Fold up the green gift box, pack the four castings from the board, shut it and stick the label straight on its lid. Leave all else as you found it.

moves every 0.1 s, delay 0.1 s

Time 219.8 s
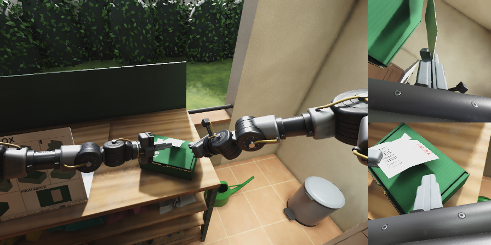C539 R507627370450564558576500565000e597551320 L486621367586526544510407536000e376578309 E503539

hold
hold
L499507500
R500500500 L499514501500501499500
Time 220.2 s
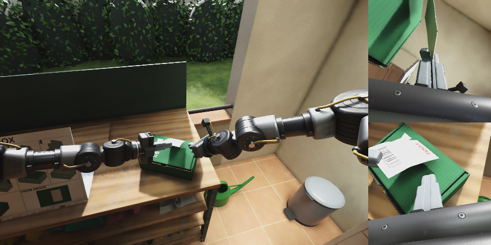C539 R507627370450564558576500565000e597551320 L486621367586526544510407536000e376578309 E503539

L499516501
R497501503 L499513500
R485506517500503500500 L499512496
R471513531500505500500 L498515492
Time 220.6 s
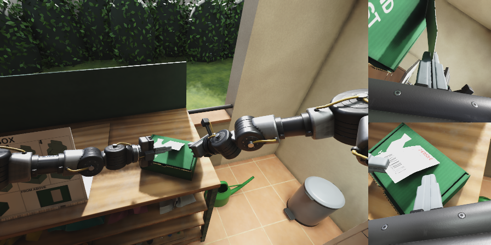C539 R506627372450564558576500565000e597551320 L486627367587525543509407536000e377581308 E503539

R461522533500505500500e448519512 L497517492
R462528525500504500500 L497518494
R475523514 L498517495
R492514504501501500500 L500513495
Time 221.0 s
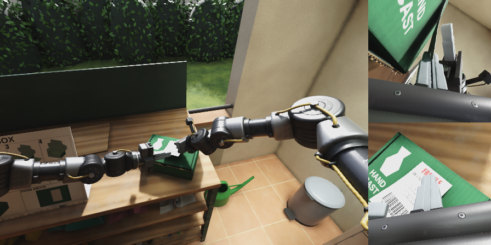C539 R492636383454565561580500560000e579558325 L485634364587525543509407536000e378585306 E503539

R502508500 L501508496
R502507499 L502503498500500501514
R500507500 L501501499500500500509
hold
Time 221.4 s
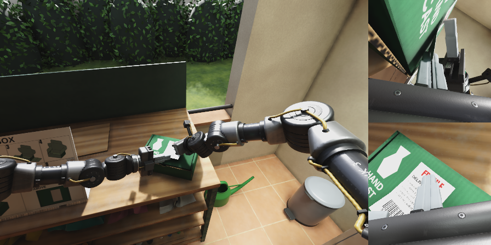C539 R490638384454563562580500560000e575562326 L485637364586526544510407536001e377588306 E503539

hold
L500500500
L499499496
L497498490e494494497
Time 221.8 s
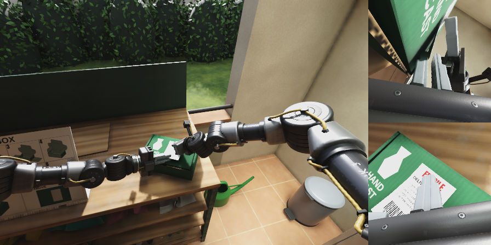C539 R490638384454563562580500560000e575562326 L485637363586525543509407535008e377588306 E503539

L494497481e490494493
R501505499 L492494473499500500540e484495487
R500499496 L489488469499500500540e479493483
R499493492 L486481470500500500540
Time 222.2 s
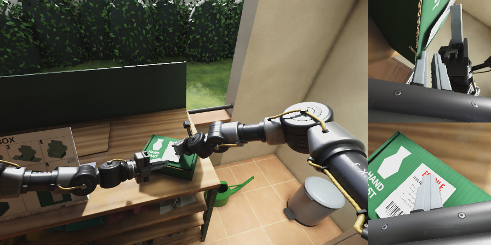C539 R490639384454563562580500560000e575562325 L482635354586526543509407536014e373586303 E503539

R495493483 L482474475500501500529
R494499475 L477469480500501500500
R495506480 L475467484
R498508492 L476470486
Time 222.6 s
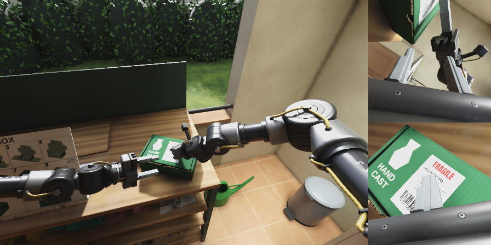C539 R489637377454564562580499560000e576560325 L475626345586526543510407536050e363579294 E503539

R500507500 L486481492
R500505500 L495492498
R500496497
R499488492
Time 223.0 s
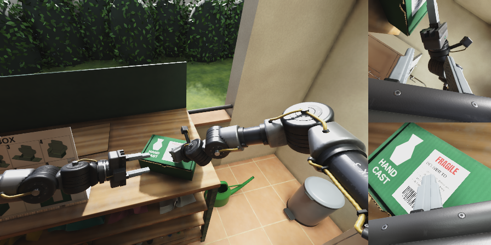C539 R488639376454564562580499560000e576562325 L469617341586526543510407536050e356573288 E503539

R495491482
R493503473
R494510479e494506500 L500500499
R498509492
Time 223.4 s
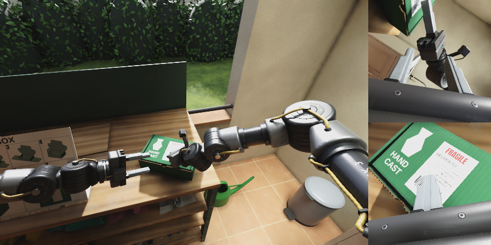C539 R486638367454564562580499560000e576561325 L469617341587526543510407536050e356573287 E503539

R500508500
R501504500500500500540
R506488497499500499540
R514471494499500499540
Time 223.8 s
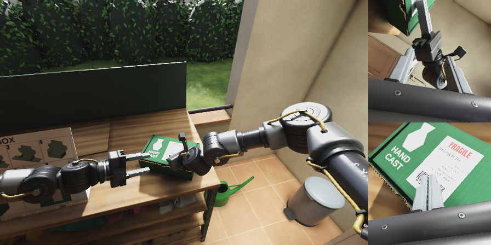C539 R486639366455564562580499560008e575562325 L469617341587526543510407536050e356573287 E503539

R527466489500500500540
R539474483500500500531e539476493
R546480479e544479490
R547481480e546481486
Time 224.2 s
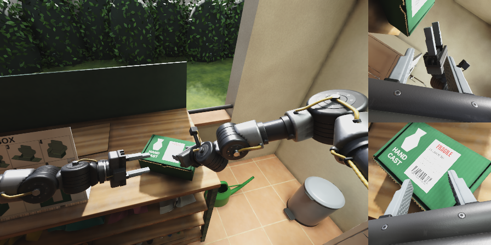C539 R496628362455564562580499559058e586553324 L469618341587526543510407536050e357573287 E503539

R546482480e548484482
R542484481e545486480
R527489487e529491486
R511496495e512496493
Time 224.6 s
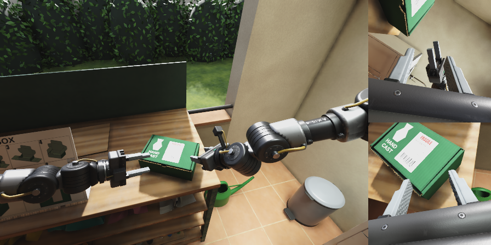C539 R516620353455564562580499559060e605546317 L469617341587526543510407536050e356573287 E503539

Re501498499
hold
hold
hold
